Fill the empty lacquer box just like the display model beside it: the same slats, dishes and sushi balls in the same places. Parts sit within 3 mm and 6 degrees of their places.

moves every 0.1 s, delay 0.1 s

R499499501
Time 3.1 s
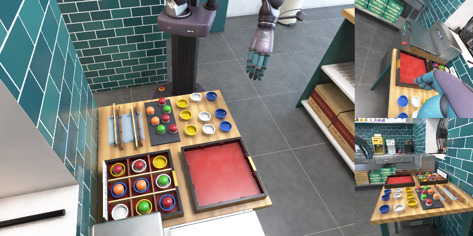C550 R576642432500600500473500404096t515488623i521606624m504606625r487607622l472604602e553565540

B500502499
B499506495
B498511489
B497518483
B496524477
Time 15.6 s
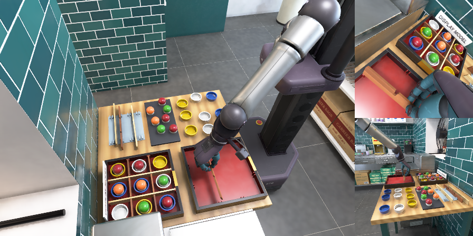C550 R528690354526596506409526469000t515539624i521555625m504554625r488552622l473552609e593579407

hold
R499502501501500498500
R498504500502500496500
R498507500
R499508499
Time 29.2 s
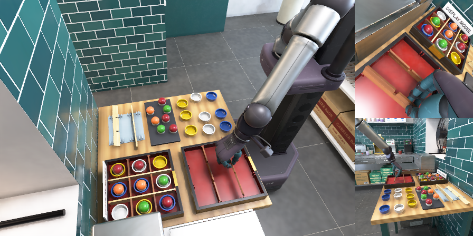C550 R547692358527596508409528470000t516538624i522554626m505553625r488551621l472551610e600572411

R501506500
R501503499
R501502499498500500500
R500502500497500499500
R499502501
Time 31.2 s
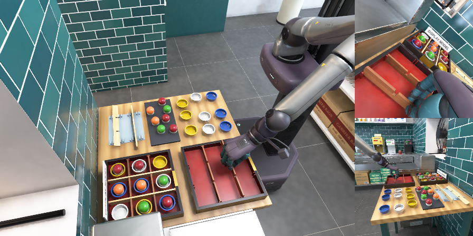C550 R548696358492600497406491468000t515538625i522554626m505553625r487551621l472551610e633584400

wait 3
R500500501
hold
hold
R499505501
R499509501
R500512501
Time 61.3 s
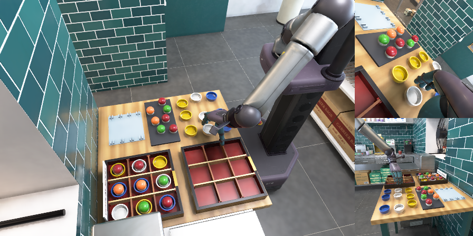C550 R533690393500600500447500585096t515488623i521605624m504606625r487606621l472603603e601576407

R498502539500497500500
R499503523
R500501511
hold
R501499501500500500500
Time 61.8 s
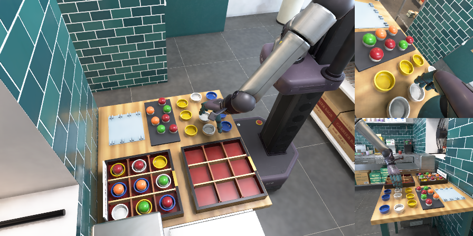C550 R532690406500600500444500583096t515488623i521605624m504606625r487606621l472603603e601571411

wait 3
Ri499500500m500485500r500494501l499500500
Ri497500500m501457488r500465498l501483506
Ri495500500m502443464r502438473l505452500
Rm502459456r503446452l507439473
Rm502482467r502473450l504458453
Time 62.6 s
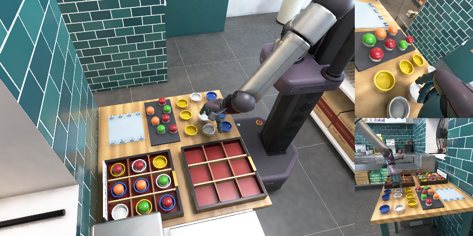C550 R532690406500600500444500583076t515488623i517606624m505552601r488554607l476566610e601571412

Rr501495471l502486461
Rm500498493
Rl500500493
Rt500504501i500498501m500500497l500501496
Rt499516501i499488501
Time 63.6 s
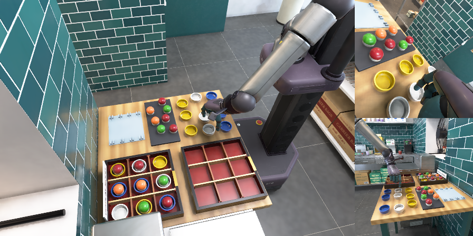C550 R532690406500600500444500583049t515503624i515590625m506544574r490540566l478539560e601571412

R500505501t501500500m500499500
R500512501t500499500m500500501
R500520501
R501524500
R501524500
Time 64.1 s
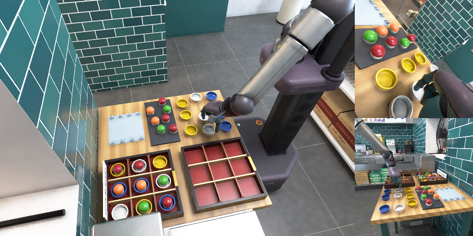C550 R532695406500600500444500583047t515505624i515589625m506544575r490540566l479539560e600574410

R501521500t500502500i500498500
R501514501t500512500i500488500
R501508501i500488500
R501503501t500510500i500490500
Rt500503500i500497500m500500499l500500499
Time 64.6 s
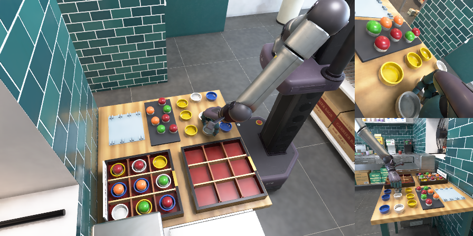C550 R532702406500600500444500583032t515514624i515579625m506544575r490540566l479539560e598579406

Rt501506499i501493499m500500497r500500498l500500497
Rt501510499i501490499r500500497
Rm500500497r500500497l501500497
Rt500512499i501488499m500500497r500500497l501501498
R501495500i501488498m500500497r500500497l501501498
R500480498500499500500m500500497r500500497l500500498
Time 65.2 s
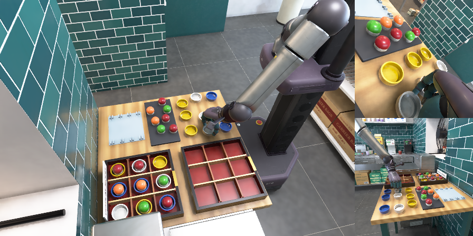C550 R532702406500600500444500583030t515515624i515577626m506544570r490540562l479540556e598579406

R499466490500497500500t501512498m500500497r500500497l500500498
R497461473500494500500
R495468455500492500500t501513498m500500497r500501498l500501498
R494481441500490500500
R493491435500490500500m500500497r500501498l500501498
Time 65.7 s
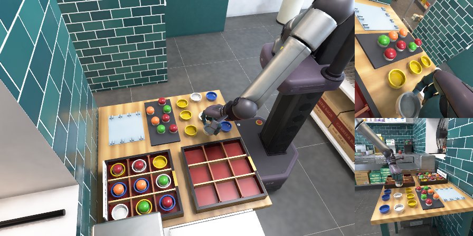C550 R531690396500600500438500578030t515515624i515577625m506544566r490540558l478541553e601574409

R493497434500489500500
R493499434499489500500
R493499433499489500500m500501499r499502499
R493499433499490501500
R493499433499490501500
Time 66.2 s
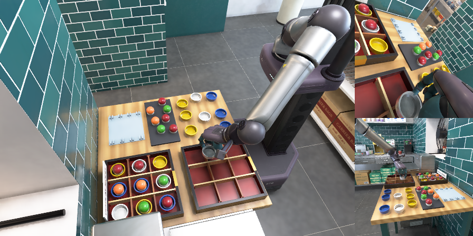C550 R528689367501600500427500568030t515515624i515577625m506544563r490542556l478541551e600583403

R493499434499490500500
R492499436499490500500
R493501441500491500500
R494504451500493500500
R497506464499495500500
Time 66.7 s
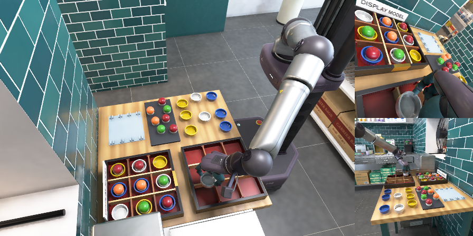C550 R525689340500600501418500557030t515515624i515577625m506545563r490543556l478541551e594601395

R499504481
hold
R501499499
hold
hold
R499509502
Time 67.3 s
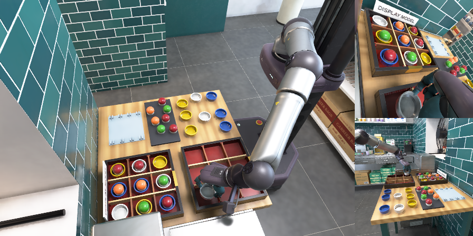C550 R524691332501600500416501555030t515515624i515577625m506545563r490543556l478541551e591611393

R499518502
R499523502
R500519501
R500512501
R501507501t501509499i501491499
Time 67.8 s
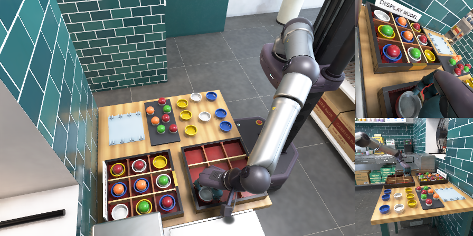C550 R523698332501600500416501555030t515515624i515577625m506545563r490543556l478541551e590616392

Rt500503500i500497500
R501499501t500499500i500501500
Rt500497500i500503500
Rt500495500i500505500
hold
Rm500499503r500499502l500499501
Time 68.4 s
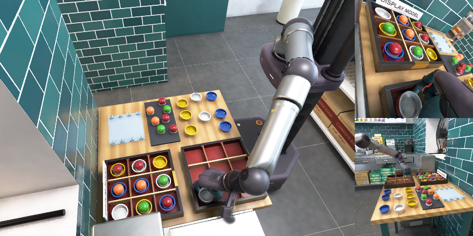C550 R523699332501600500416501555035t515512624i515581625m506545563r490543556l478541551e590617392

Rt500499500m500499506r500499504l501497503
Rr501497505l501498505
Rm500500506r500499506l500499503
Rm500500505l500500502
Rm500500504r500501503l500500502
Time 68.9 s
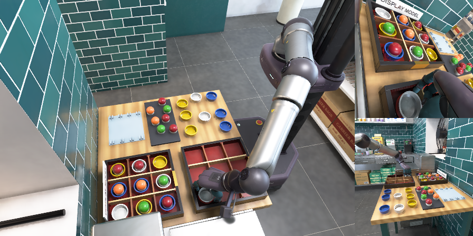C550 R523699332501600500416501555039t515510624i515583625m506544569r490540562l478539555e590617392

Rr500500502
Rl501500502
hold
R502491504
R503476507500501501500l500500501
R507466518500503501500t500495500i500506500m500500501
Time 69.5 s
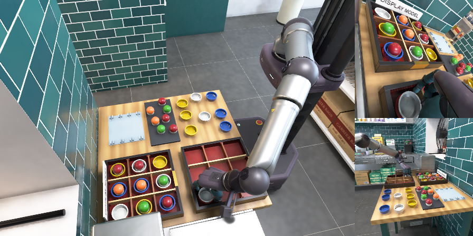C550 R523698333501600500416501555039t515510624i515583625m506544573r490540565l479539558e590617392

R513467535500506500500r500500501l500500501
R519477552500508500500e519438515
R522488562500509500500
R524495564501509500500
R524498565501509500500
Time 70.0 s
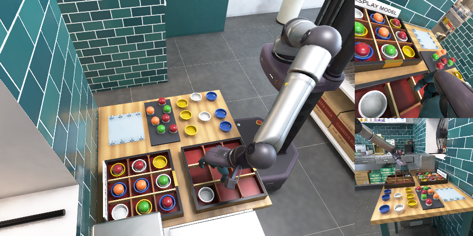C550 R529688350500600499422500562046t515505624i515589625m506544574r490540566l479539559e597594397

R525499565501509500500
R524499565500509500500
R525499565500509499500
R523499565501510499500
R524499564501510500500
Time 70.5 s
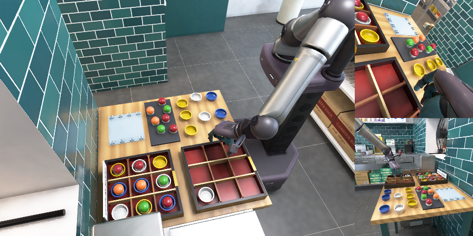C550 R539688377500600499430501572046t515505624i515589625m506544574r490540566l479539559e605578405

R523499564501509500500
R524502563500509500500
R522506561500509500500
R519513551501508500500
R514520536501505500500
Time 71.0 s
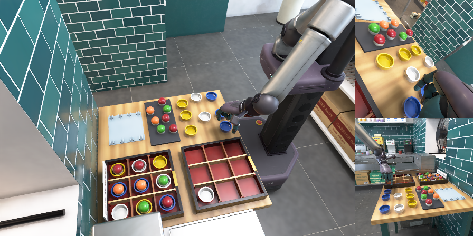C550 R548689403500600499441501580046t515505624i515589625m506544574r490540566l479539559e611568413

R508520521
R504514510
R501505504500501500500
hold
hold
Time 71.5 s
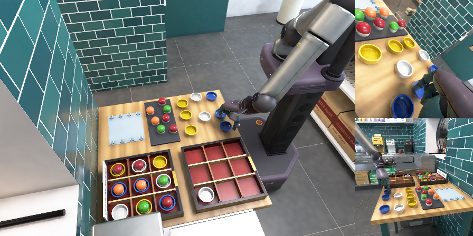C550 R551695410500600500443500582046t515505624i515589625m506544574r490540566l479539559e612569411

hold
R500507500
R500514500
R500518500
R500516500t500506500i500494500
R500511501t500512500i500488500
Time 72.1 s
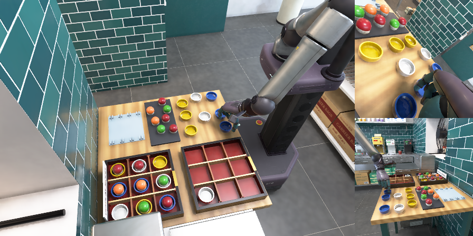C550 R551699410500600500444500583046t515505624i515589625m506544574r490540566l479539559e611572408

R500507501t500512500i500488500
Rt501503500i501497500
Rt501506499i501494499m500500498r500500498l500501498
Rt501511499i501490499m500500497r500500497l501500497
Rm500500497l501501497
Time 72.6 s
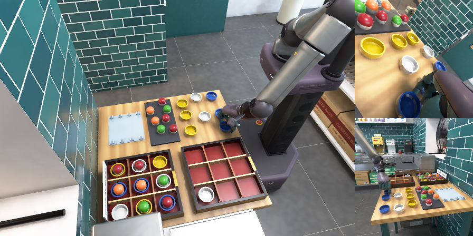C550 R551702410500600500444500583033t515514624i515579625m506544574r490540566l478539559e610575406

Rt501512499i501488499m500500497r500500497l501501498
Rm500500497r500500497l501501498
R500490499500499500500m500500497l500500498
R498474496500498500500t501512498m500500497r500500497l500500498e501481516
R492463485500495500500
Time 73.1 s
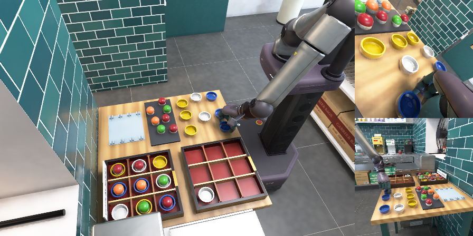C550 R551702410500600500444500583031t515515624i515578625m506544568r490540561l479540555e610574407

R483462469500492500500m500500497r500501497l500501498
R475473453500490500500
R469485443500488500500m500500497r500501498l500501498
R467494440500488500500
R466498439499488500500
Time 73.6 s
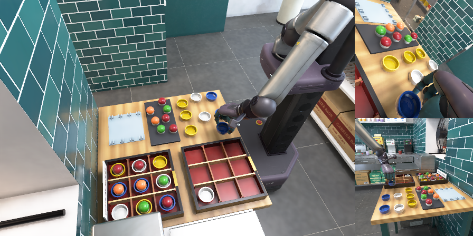C550 R543689396500600500435500576031t515515624i515578625m506544564r490541557l478541552e609570411

R467499438499488500500m500501499r499501499
R467499438499488500500
R467499439500488500500
R468500440499488500500
R471502447499490501500
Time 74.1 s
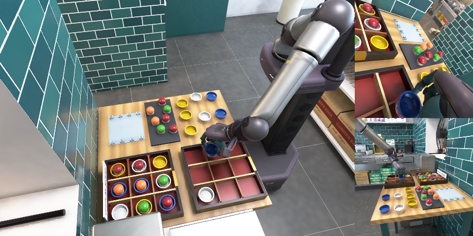C550 R529689369501600501422500563031t515515624i515578625m506545563r490542556l478542551e600581403

R477505458499492501500
R485506472
R492504486
R498501495
hold
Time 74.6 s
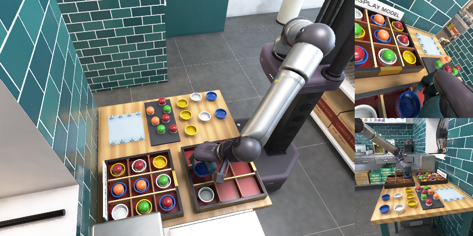C550 R520691352500600501416500555031t515515624i515578625m506545563r490542556l478542551e593594398

hold
hold
R501509501
R500517501
R501522501
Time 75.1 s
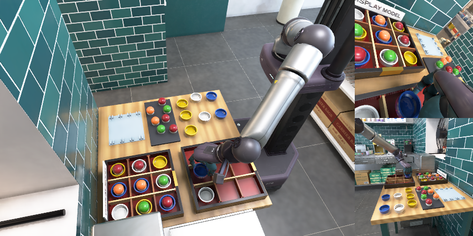C550 R520692352500600500416500555031t515515624i515578625m506545563r490542556l478542551e593594398

R500518501
R501512501
R501507501t501509499i501491499r500501499
R501502501t500503500i500497500r500501500
Rt500499500i500501500r500499500
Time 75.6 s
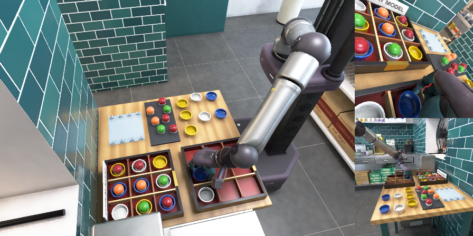C550 R520699352500600500416500555031t515515624i515578625m506545563r490542556l478542551e592599396

Rt500497500i500503500r500499500
Rt500496500i500504500
hold
Rm500499503r500499502l500499502
Rm500499506r500499506l500499503
Rm500500507l501497504
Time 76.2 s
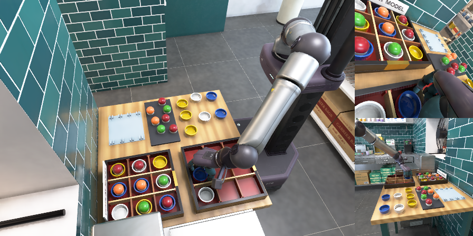C550 R520699352500600500416500555038t515511624i515583626m506544564r490541558l478541552e592599396

Rm500500506l501499505
Rm500500505r500500502
Rm500499504r500500502l500500503
Rr500500502
Rr500500502l500500502
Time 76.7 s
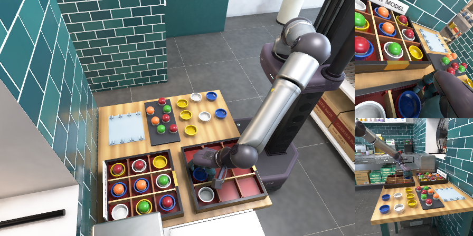C550 R520699352500600500416500555038t515510624i515583626m506543574r490540564l478539558e592599396

Rr500500502
R500490504
R500474509500502500500
R498465523500505500500t500494500i500506500
R496468542500509500500
R494480559500513500500
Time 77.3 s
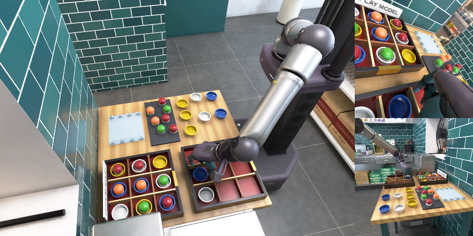C550 R519692356500600500418500557042t515507624i515586626m506543574r490540566l478539560e593594398

R492490569500515500500e496470519
R492496572500515500500
R492498573500515500500
R493501571500515500500
R493504569500515500500
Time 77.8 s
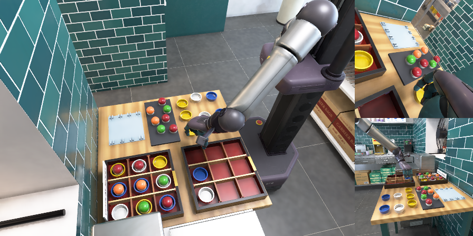C550 R516688384500600499432500573046t515505624i515589626m506543574r490540566l478539560e592581406

R494511559501512500500
R496520544501509500500
R498521525
R500515512500503500500
hold
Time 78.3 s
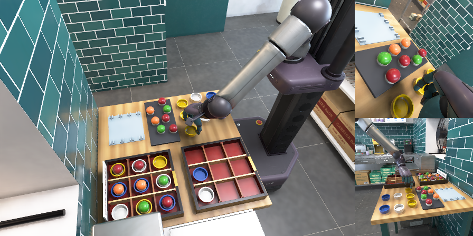C550 R513695404500600500443500582046t515505624i515589626m506543574r490540566l478539560e588580409

hold
R501499501
hold
R501500501
R500506500
R500513500
R500517500
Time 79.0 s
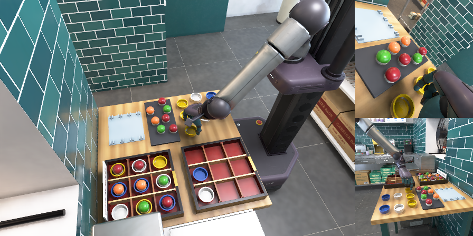C550 R513697404500600500444500583046t515505624i515589626m506543574r490540566l478539560e588581408

R500516501t500507500i500495500
R501511501t500513500i500489500
R501506501t500513500i500489500
R501503501t500501500i500499500
Rt501505500i501495500m500500499r500500499l501500499
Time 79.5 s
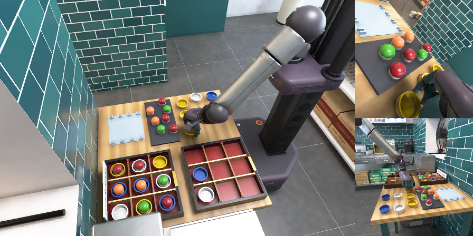C550 R513702404500600500444500583031t515515624i515580626m506543574r490540566l478539560e586585406

Rt501509499i501491499m500500497r500500497l501500497
Rt501511499i501489499
Rt501512498i501488498m500500497r500500497l501500497
Rm500500497r500500497l501500498
R501491500500499500500m500500497l501500498
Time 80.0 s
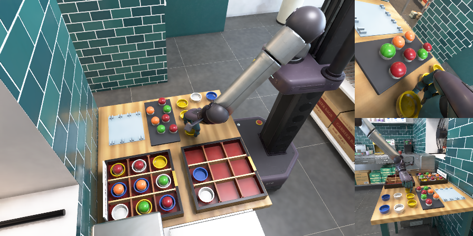C550 R513702404500600500444500583029t515516624i515578625m506543570r490540562l479539556e586585406

R501477498500498500500m500500497r500500497l500500498
R501466489500494500500
R503463474500488500500m500500497r500501497l500500498
R504470459500483500500
R505481447500480500500
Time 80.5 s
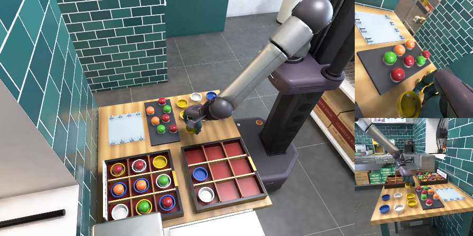C550 R513692399500600500437500577029t515516624i515578625m506543566r490541558l479539553e589580408

R505491444500480500500m500501498r500501498l500501499e506505494
R505497444500481500500e503509492
R505501450499484500500
R504505461499489500500m500501499r499501499l500501499
R503506475499494501500
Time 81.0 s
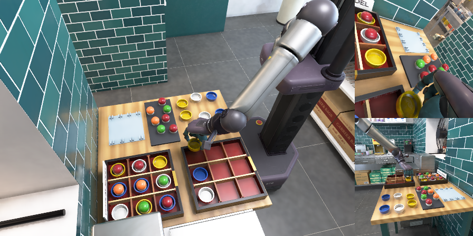C550 R515690376501600500418500558030t515516624i515578625m506544563r490542556l478540552e592581406

R502505488
hold
hold
hold
R500509500
R500518500
